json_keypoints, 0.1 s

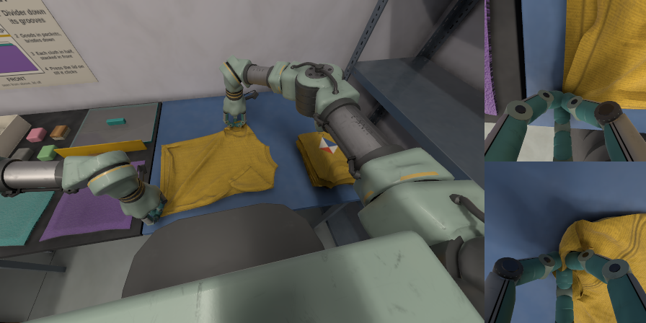R 662 -99 26, 10 -1 -99, -97 21 -10, 2, tips 0 -11 145, 7 4 145, -7 3 144. L 330 203 17, 1 0 -100, 54 -84 0, 0, tips 0 2 146, 6 -5 148, -4 -7 147. Base. Head -12 54. Camera 98 -13 551, 57 -12 -82, -20 -98 0
{"right": {"points": [649.5, -98.6, 145.5, 672.7, -101.6, 27.3, 651.4, -97.0, 25.1], "thumb": [0.0, -10.6, 144.8], "index": [7.4, 3.7, 144.6], "middle": [-7.4, 3.0, 144.2]}, "left": {"points": [329.7, 203.4, 136.6, 335.8, 195.1, 16.7, 325.0, 211.9, 16.6], "thumb": [0.0, 2.1, 146.0], "index": [6.0, -5.4, 147.6], "middle": [-4.2, -6.6, 147.0]}, "base": [0.0, 0.0, 0.000], "head": [-0.202, 0.950]}

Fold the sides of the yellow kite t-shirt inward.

{"right": {"points": [649.5, -98.3, 144.4, 681.1, -103.2, 27.1, 643.5, -95.0, 23.0], "thumb": [0.0, 9.4, 132.8], "index": [-17.6, -10.3, 124.5], "middle": [17.6, -10.0, 125.2]}, "left": {"points": [329.5, 203.1, 136.1, 346.9, 177.3, 16.2, 313.6, 229.3, 16.0], "thumb": [0.0, -23.5, 127.7], "index": [-27.4, 15.4, 117.2], "middle": [27.3, 15.3, 116.9]}, "head": [-0.204, 0.950]}
